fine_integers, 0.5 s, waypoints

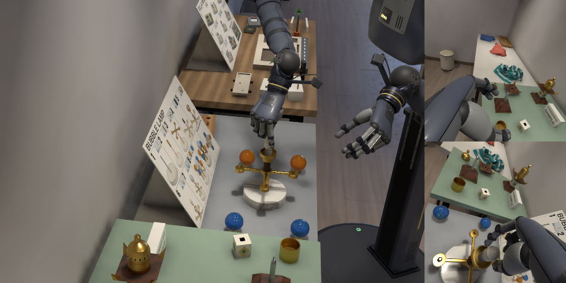R 532 78 1008, 0 0 -100, 80 60 0, 5, tips -1 31 124, 31 60 125, 6 44 69, -10 41 62, -22 40 55. L 476 342 1150, 75 -21 -63, -30 -95 -4, 64, tips 15 -7 125, 24 -86 125, 6 -86 125, -10 -40 66, -21 -39 60. Camera 1175 1263 1864, -31 -78 -54, -93 36 2
53249,7824,100846,-14055,-28058,9,544,-119,3134,12426,3116,5955,12543,636,4401,6877,-984,4145,6177,-2195,4043,5543,47557,34199,115027,27195,-4443,13076,6411,1512,-709,12452,2379,-8599,12543,608,-8641,12534,-984,-3971,6555,-2144,-3938,5956

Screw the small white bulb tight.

53243,7810,100857,-14055,-28058,8,0,1058,3792,12383,2317,5150,12330,636,4396,6795,-986,4145,6144,-2161,4045,5501,47560,34205,115028,27199,-4438,13078,6399,1521,-688,12450,2375,-8590,12541,629,-8608,12534,-990,-3978,6549,-2151,-3957,5968
